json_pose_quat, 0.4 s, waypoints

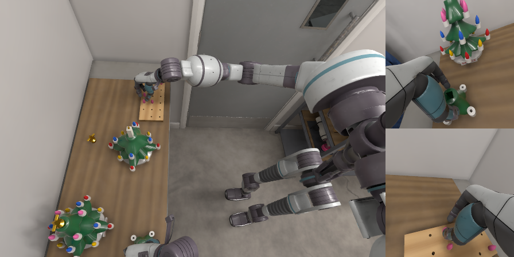R 690 -476 85, 15 16 -98, 74 -67 0, 8, tips 21 38 153, 23 78 156, 9 54 93. L 708 188 76, 2 -14 -99, -99 -17 0, 32, tips 22 -21 153, 21 -94 155, 8 -54 93. Base. Camera 614 178 995, -14 -44 -88, -99 12 10
{"right": {"position": [0.690, -0.476, 0.085], "rotation": [0.042, -0.909, -0.404, -0.099], "gripper": 0.008, "thumb": [0.021, 0.038, 0.153], "index": [0.023, 0.078, 0.156], "middle": [0.009, 0.054, 0.093]}, "left": {"position": [0.708, 0.188, 0.076], "rotation": [0.045, 0.764, -0.642, 0.054], "gripper": 0.032, "thumb": [0.022, -0.021, 0.153], "index": [0.021, -0.094, 0.155], "middle": [0.008, -0.054, 0.093]}, "base": [0.000, 0.000, 0.000]}

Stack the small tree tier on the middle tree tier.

{"right": {"index": [0.023, 0.078, 0.155]}, "left": {"position": [0.707, 0.189, 0.076], "gripper": 0.022, "thumb": [0.022, -0.029, 0.153], "index": [0.023, -0.088, 0.155], "middle": [0.008, -0.054, 0.092]}}
